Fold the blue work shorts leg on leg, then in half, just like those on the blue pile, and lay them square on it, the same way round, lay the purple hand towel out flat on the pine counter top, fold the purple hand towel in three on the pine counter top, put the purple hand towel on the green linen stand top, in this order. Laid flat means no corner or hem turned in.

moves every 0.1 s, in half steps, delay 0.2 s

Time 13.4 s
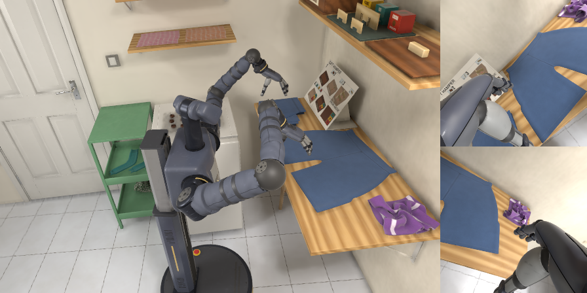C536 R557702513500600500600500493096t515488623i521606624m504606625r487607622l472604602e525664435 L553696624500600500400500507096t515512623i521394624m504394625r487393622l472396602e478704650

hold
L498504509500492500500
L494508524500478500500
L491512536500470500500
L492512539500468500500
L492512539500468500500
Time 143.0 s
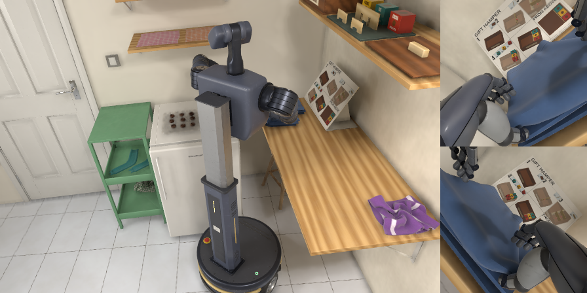C536 R557760683537593504584465542061t515508624i521585625m504584625r487585622l472586609e570719608 L553760733537593504407537498061t515492624i521415625m504416625r488417622l473414609e457679701

R500498500
R500496500 L502498499
R500494500 L500494500
R500494500 L499492498
R498492499 L498492499
R496492499 L496492499
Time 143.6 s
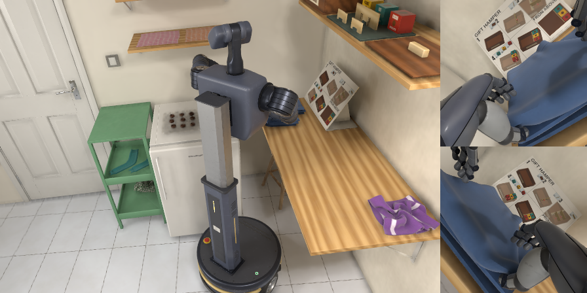C536 R557759683537593504584465542060t515509624i521584625m504584625r488585622l473587609e570719609 L553759733537593504407537499060t515491624i521416626m504416625r488416622l472413609e457678701

R496490499 L494490500
R496488499 L494488500
R493484498 L494486500
R491482498e502488508 L493482498
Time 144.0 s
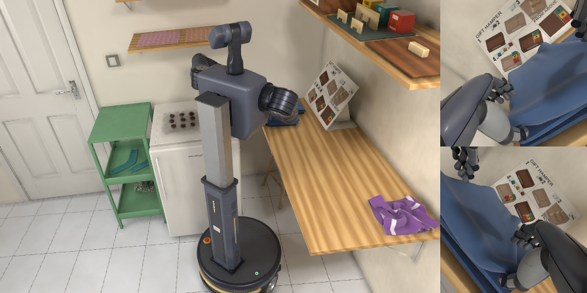C536 R557758683537593504584465542060t515509624i521584625m504584625r488585622l473587609e570718609 L552758732537593504407537499060t515491624i521416626m504416625r488416622l472413609e456677701

R491478498500498500500 L491478498
R492472494499496502500 L491472498499498502500
R493466489499492504500e510508491 L491466498499496504500
R498462486500490506500e499532473 L493460496499496504500
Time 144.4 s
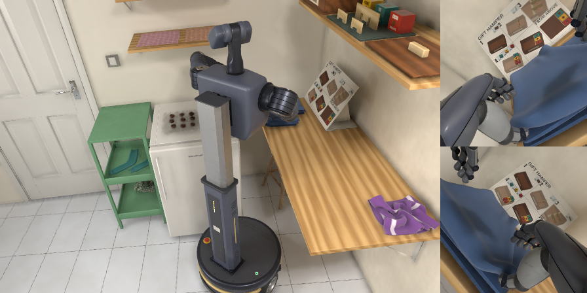C536 R555754683537593504584465542060t515509624i521584625m504584625r488585622l473587609e571716610 L551754732537593504407537499060t515491624i521416626m504416625r488416622l472413609e454674701

R502460483500488508500e495540466 L492458494498496507500
R505454480500486508500e508530469 L496452493498494509500
R510450477501482510500e520520474 L498448494497492511500
R514446476499480511500e524514475 L501446496497492511500
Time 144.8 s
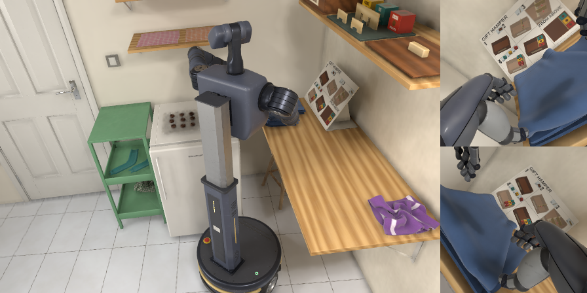C536 R554746680532595506582469548060t515509624i521584625m504584625r488585622l473587609e571721606 L549746732534594504406534495060t515491624i521416626m504416625r488416622l472413609e452665701

R517446477499480511500e523510477 L503444497497492513500
R517446477499480513500e520508482 L505444495497492513500e516434490
R517444477499480513500e519506485 L507444494497490511500e505452488
R519446478499482511500e519504487 L509446496497490511500e503462489
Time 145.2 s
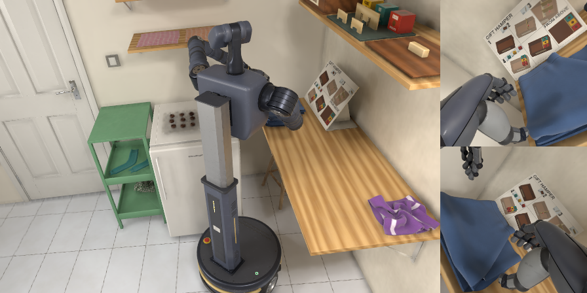C536 R556734675523597510577476560060t515509624i521584625m504584625r488585622l473587609e576724600 L548735731526596504404526489060t515491624i521416626m504416625r488416622l472413609e455649700

R518454483501484510500e516502490 L510452497497492511500e506466490
R514476490500490506500 L506474498
R505494497
hold
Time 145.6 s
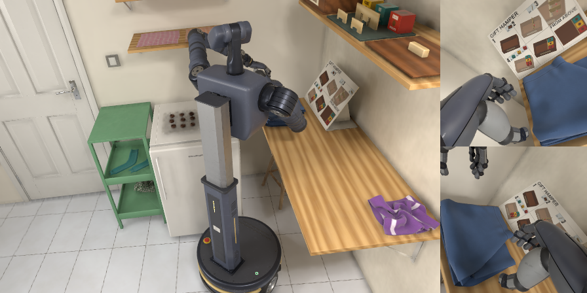C536 R560723671513598512569482570060t515509624i521584625m504584625r488585622l473587609e580725597 L550723730518598503403518482060t515491624i521416626m504416625r488416622l472413609e456640697

hold
hold
hold
hold
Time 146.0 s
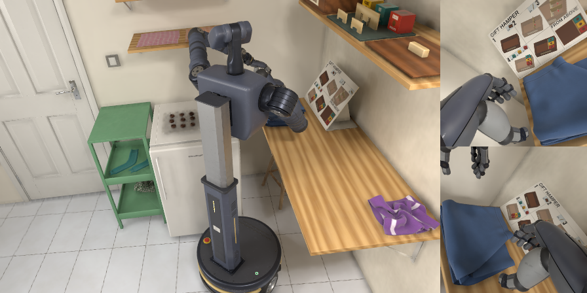C536 R560722671512599512568483571060t515509624i521584625m504584625r488585622l473587609e580725597 L550723730517599503403517482060t515491624i521416626m504416625r488416622l472413609e456640697

hold
L502500499
hold
hold
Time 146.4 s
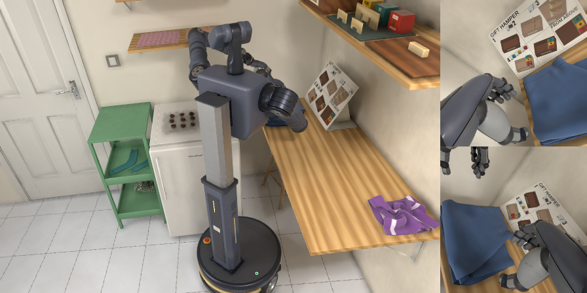C536 R560722671512599512568483571060t515509624i521584625m504584625r488585622l473587609e580725597 L550723730517599503403517482060t515491624i521416626m504416625r488416622l472413609e456640697

R537500492499496502500e545488484
R577502486497490503500e577486461
R598504480495488503500e579488448
R596504481495486503500e583480445
R592502482495486503500e578476444
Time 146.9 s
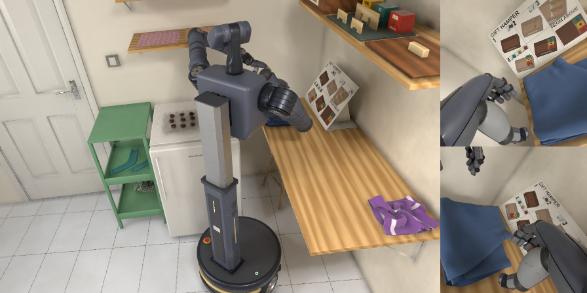C536 R568723669511599511566484573060t515509624i521584625m504584625r488585622l473587609e589724593 L550723730517598503403517482060t515491624i521416626m504416625r488416622l472413609e456640697

R590502482495488503500e561482442
R590504482495488503500
R590504482495486503500
R592504482495486505500
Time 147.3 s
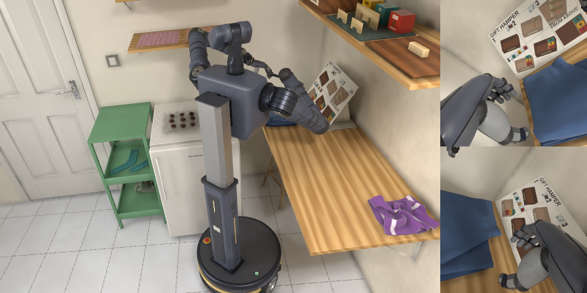C536 R588723665507599508559489580060t515509624i521584625m504584625r488585622l473587609e604720581 L550723730517599503403517482060t515491624i521416626m504416625r488416622l472413609e456640697

R592504482495488505500
R592504482495488503500
R590504482495488503500
R590502482495488503500
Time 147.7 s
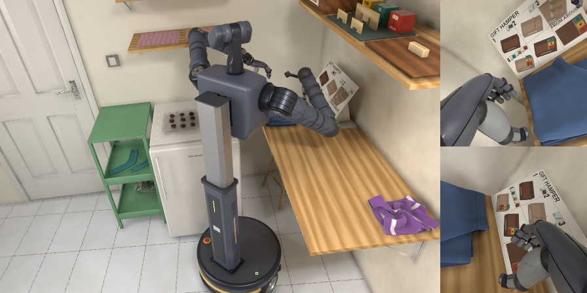C536 R607724661503600504551495586060t515509624i521584625m504584625r488585622l473587609e612717570 L550723730517599503403517482060t515491624i521416626m504416625r488416622l472413609e456640697

R585502484497488503500
R553502490498492501500
hold
R500498500
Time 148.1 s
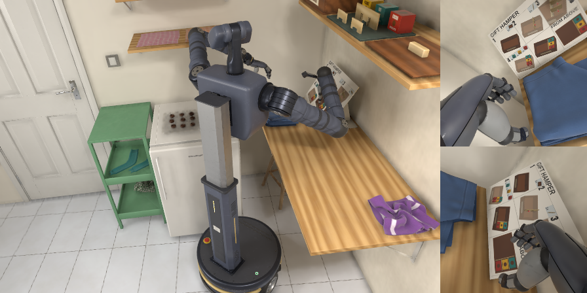C536 R626725657500600501543499590060t515509624i521584625m504584625r488585622l473587609e618712563 L550723730517599503403517482060t515491624i521416626m504416625r488416622l472413609e456640697

R498498501
hold
hold
L502498499
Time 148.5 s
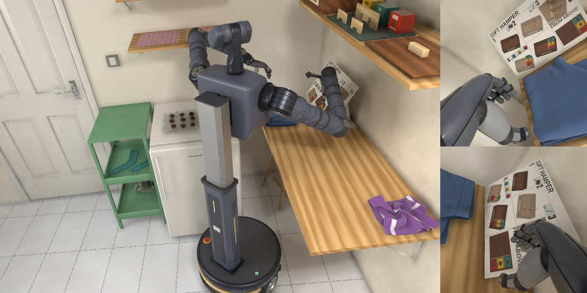C536 R629725657500600500541499591060t515509624i521584625m504584625r488585622l473587609e619711562 L550723730517599503403517482060t515491624i521416626m504416625r488416622l472413609e456640697

L512494497501500496500
L529488492503498489500
L551482489504496482500
L571474485504494476500
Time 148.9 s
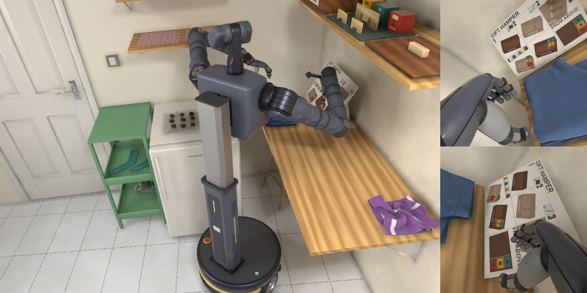C536 R629725657500600500542499591060t515509624i521584625m504584625r488585622l473587609e619711562 L551722730517598503403517482060t515491624i521416626m504416625r488416622l472413609e456640697

L584466482504492470500
L591462478506488467500
L594458479505482465500e537522507
L589458478502474468500e537534509
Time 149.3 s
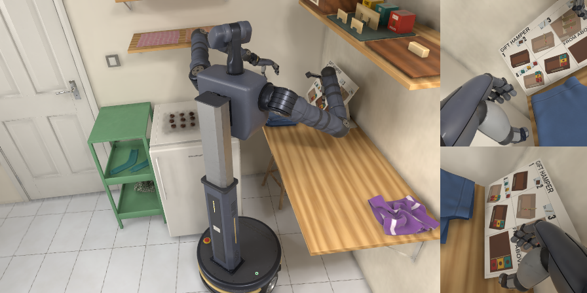C536 R629725657500600500542499591060t515509624i521584625m504584625r488585622l473587609e618711562 L566717727534594507409535479060t515491624i521416626m504416625r488416622l472413609e460642699

L577468479499468473500e537542509
L565478479497464480500e539542506
L550490478493462487500e545548505
L534506472487460497500e544550503
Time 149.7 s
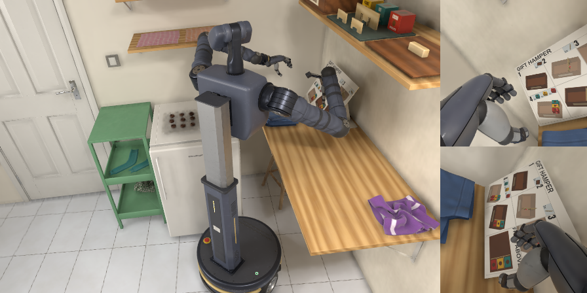C536 R629725657501600500542499591060t515509624i521584625m504584625r488585622l473587609e618711562 L585708722552584517424554464060t515491624i521416626m504416625r488416622l472413609e469648700

L518522466484460508500e539548500
Re502496499 L501536458480464518500e541548497
L491544449478470527500e538550496
L480544441477476531500e534544495
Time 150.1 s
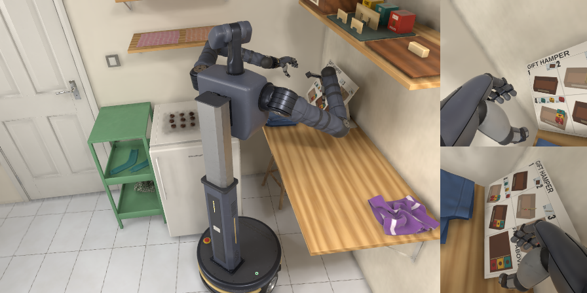C536 R629725657501600500542499591060t515509624i521584625m504584625r488585622l473587609e619712562 L593709717548585524439551439060t515491624i521416626m504416625r488416622l472413609e478658700

L470546435476482535500e531544492
L469540436476488535500e525538493
L470532440480492532500e525532491
L470526448482496527500e517526493
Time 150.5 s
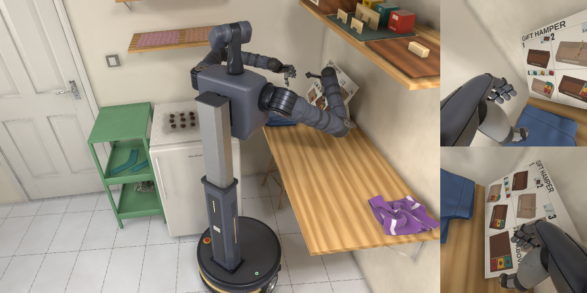C536 R629725657500600500542500591060t515509624i521584625m504584625r488585622l473587609e619711562 L588719704524596515444526422060t515491624i521416626m504416625r488416622l472413609e485668699

L477512461485500521500e511516495
L482510472490500515500e509516496
L492504486496500507500e504504499
Le502500499
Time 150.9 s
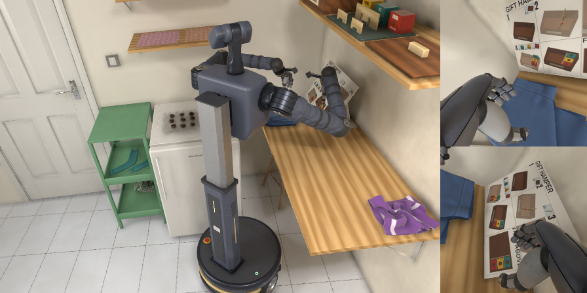C536 R629725657500600500542499591060t515509624i521584625m504584625r488585622l473587609e619711562 L581725693503600502443504418060t515491624i521416626m504416625r488416622l472413609e489674698

L500500500
hold
hold
hold
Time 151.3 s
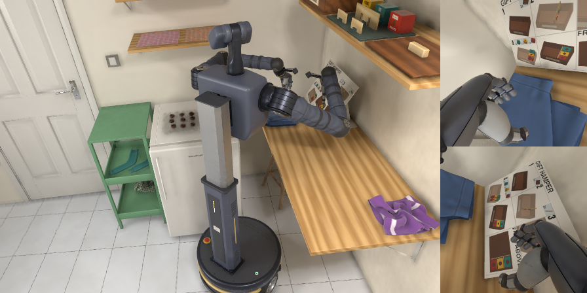C536 R629725657500600500542499591060t515509624i521584625m504584625r488585622l473587609e619711562 L580725691500600500443500418060t515491624i521416626m504416625r488416622l472413609e489675698

B500500501
B500500506
B500500518
B500500532
R495500503 L495500503 B500500545
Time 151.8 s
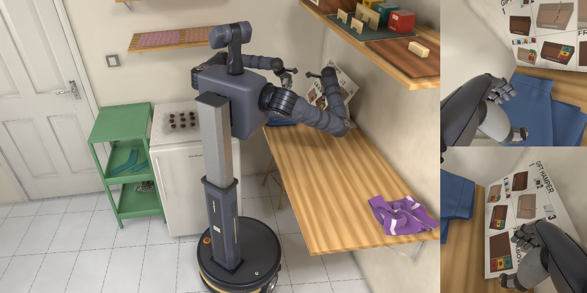C536 R628725658500600500541499591060t515509624i521584625m504584625r488585622l473587609e619711563 L580725691500600500444500417060t515491624i521416626m504416625r488416622l472413609e489675698

B500500555
B500500564
R499498502 L498500501 B500500571
R498498501 B500500575
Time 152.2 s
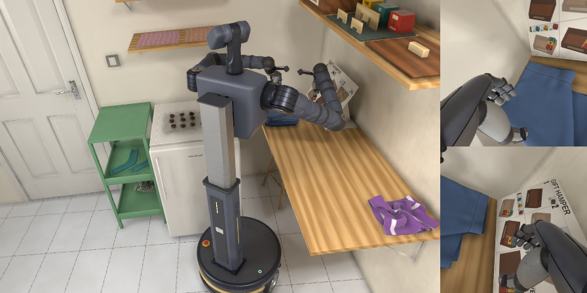C536 R616725673500600501530499596060t515509624i521584625m504584625r488585622l473587609e619711578 L564725701500600500454500411060t515491624i521416626m504416625r488416622l472413609e473675696

B500500576
B500500575
B500500572
L499498498 B500500565
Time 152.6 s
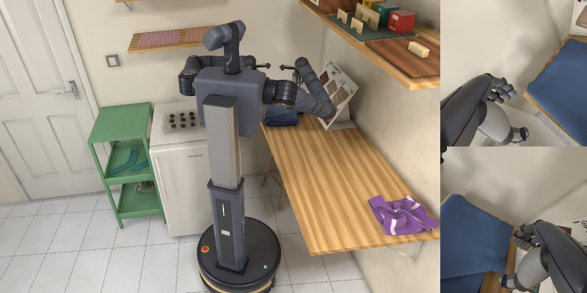C536 R591725697500600500508499600060t515509624i521584625m504584625r488585622l473587609e614711605 L534725712500600500475500403060t515491624i521416626m504416625r488416622l472413609e446675688

B500500556
B500500546
R504500499 L504500499 B500500534
B500500520
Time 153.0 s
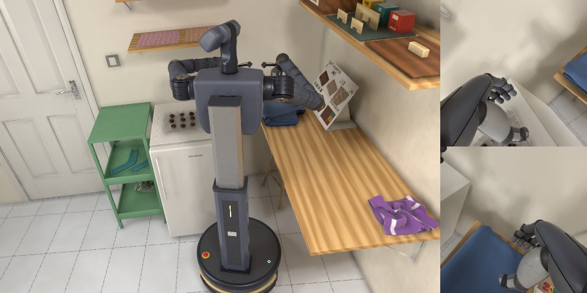C536 R564725713500600500488500599060t515509624i521584625m504584625r488585622l473587609e605711627 L505725717500600500494500400060t515491624i521416626m504416625r488416622l472413609e424675675

R506500498 L504500499 B498500507
L506500498 B490500501
B477500499
L500496494 B464500500
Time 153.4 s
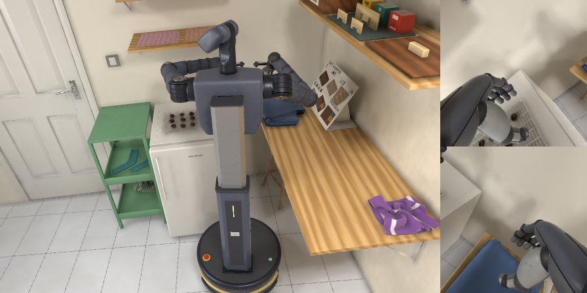C536 R554725717500600500481500598060t515509624i521584625m504584625r488585622l473587609e601711634 L495726717500600500501500400060t515491624i521416626m504416625r488416622l472413609e417675670

B452500500
B444500501
B440500501
B439500502
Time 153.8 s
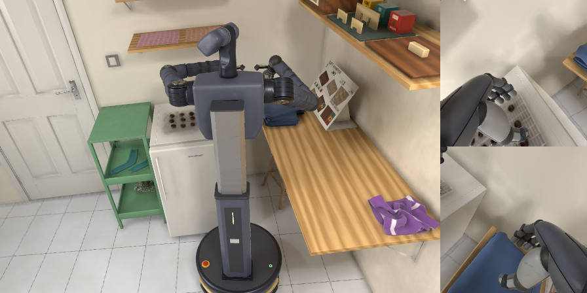C536 R554726707500600500482500598060t515509624i521584625m504584625r488585622l473587609e600711620 L495726707500600499501499400060t515491624i521416626m504416625r488416622l472413609e416675656

B443500502
L501502504 B451500502
B461500501
B473500500
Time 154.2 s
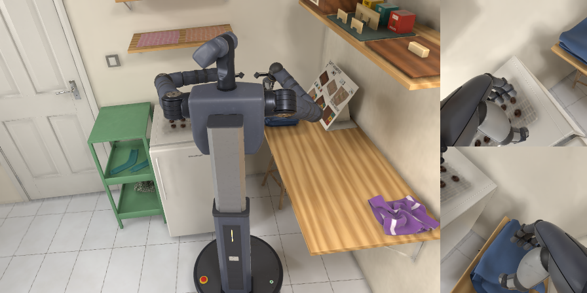C536 R551725677500600501481499598060t515509624i521584625m504584625r488585622l473587609e598711595 L492725677500600500502500400060t515491624i521416626m504416625r488416622l472413609e414675630

hold
B498500497
B500500491
R502504506498500501500 B500500483
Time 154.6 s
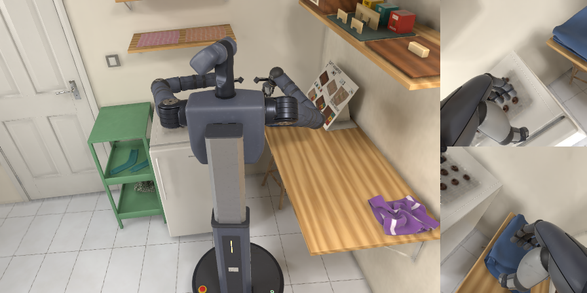C536 R549724664500600501481499598060t515509624i521584625m504584625r488585622l473587609e597711583 L491724664500600501502501400060t515491624i521416626m504416625r488416622l472413609e412675618

B500500476
B499500470
R503498495 L503498497 B498500464
B498500457
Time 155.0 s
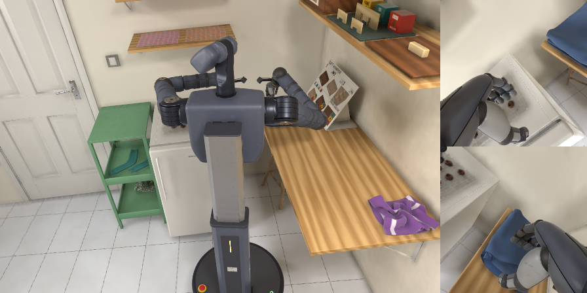C536 R556725664500600500485500599060t515509624i521584625m504584625r488585622l473587609e599711579 L497726665500600500498500400060t515491624i521416626m504416625r488416622l472413609e417675621

R502502501 B498500451
B497500445
B497500440
L501498496 B497500436
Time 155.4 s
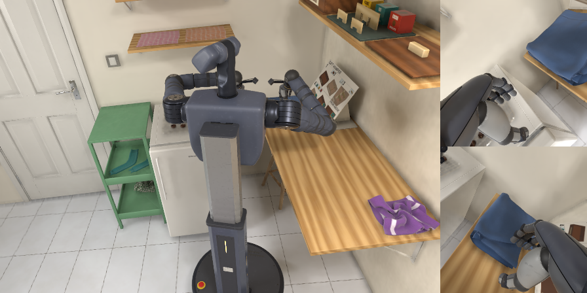C536 R573725654500600500498500600060t515509624i521584625m504584625r488585622l473587609e606711564 L515725663500600500485500401060t515491624i521416626m504416625r488416622l472413609e430675629

L501498498500502500500 B497500431
R500500500500502500500 L502500499 B497500427
B497500424
B496500421
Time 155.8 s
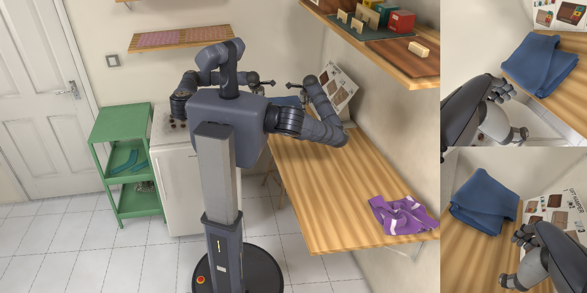C536 R597725634500600500517500599060t515509624i521584625m504584625r488585622l473587609e612711540 L542725654500600500466500406060t515491624i521416626m504416625r488416622l472413609e452675638

B496500418
B496500416
B496500415
R500500500 L500500500 B496500414
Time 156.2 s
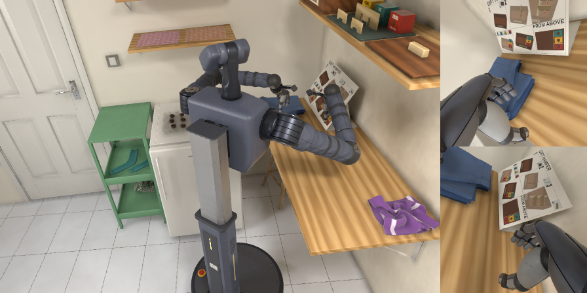C536 R621725605500600500540500592060t515509624i521584625m504584625r488585622l473587609e614711510 L572725638500600500445500417060t515491624i521416626m504416625r488416622l472413609e481675642

B496500414
R499500498 B496500414
B496500415
B496500417
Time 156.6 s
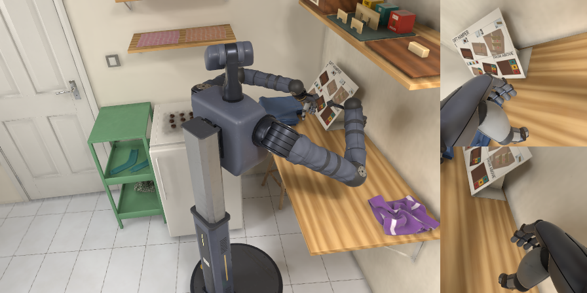C536 R639725568500600500562500579060t515509624i521584625m504584625r488585622l473587609e607711478 L600725612500600500426500433060t515491624i521416626m504416625r488416622l472413609e512675640

B497500420
B497500422
B496500425
B496500429
